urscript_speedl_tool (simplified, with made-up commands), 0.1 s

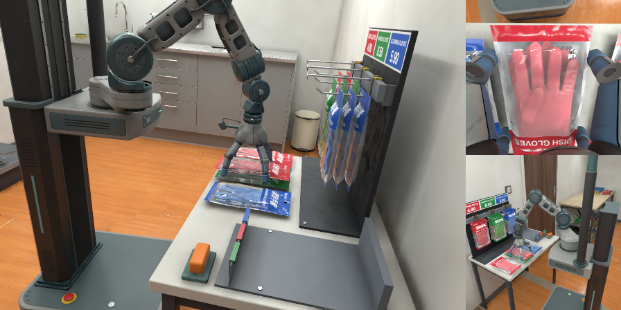R 82 457 1002, 0 100 0, 83 0 55, 160, tips 0 -94 155, 93 0 156, 0 93 156, -94 0 156. Base. Camera 489, 3 38 92, 100 -7 0

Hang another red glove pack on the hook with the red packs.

speedl(in_tool([-0.001, 0.001, -0.060, 0.00, 0.00, 0.00]), a=5)
rq_move(15)
set_thumb([0.000, 0.000, 0.000])
set_index([0.000, 0.000, 0.000])
set_middle([0.000, 0.000, 0.000])
set_ring([0.000, 0.000, 0.000])
set_base([0.000, 0.000, 0.00])
